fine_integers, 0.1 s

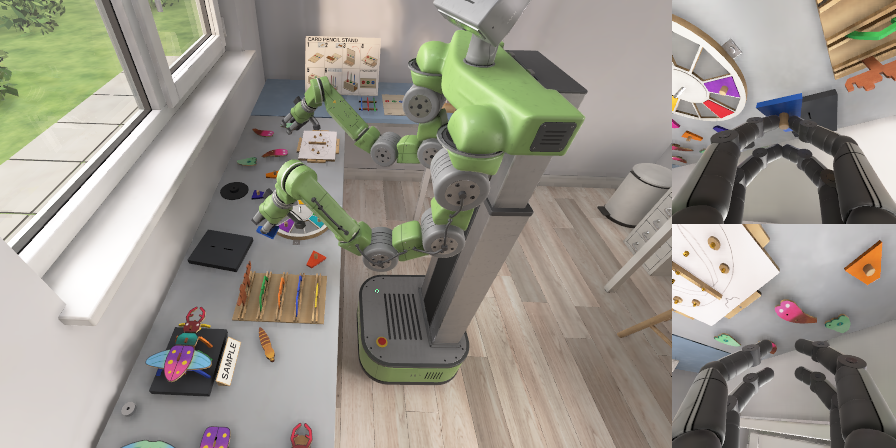R 530 -460 158, 50 -40 -77, 61 79 0, 24, tips 18 -20 146, 18 20 147, -18 20 147, -18 -20 147. L 555 87 141, 45 -28 -85, 54 84 1, 6, tips 18 11 146, 18 -12 146, -18 -7 144, -18 4 144. Base. Camera 355 803 840, -1 -72 -70, -100 0 2
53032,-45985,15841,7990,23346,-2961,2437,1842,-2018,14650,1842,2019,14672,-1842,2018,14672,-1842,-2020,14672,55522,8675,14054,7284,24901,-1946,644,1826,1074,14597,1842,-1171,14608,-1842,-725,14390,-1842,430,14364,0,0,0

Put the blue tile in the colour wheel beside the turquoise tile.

53038,-45984,15840,7987,23345,-2963,2435,1842,-2034,14654,1842,2048,14681,-1842,2048,14681,-1842,-2049,14681,51422,4429,13987,10967,23797,-3075,0,1826,59,14116,1842,529,13908,-1842,275,13890,-1842,-470,13864,-13,23,0
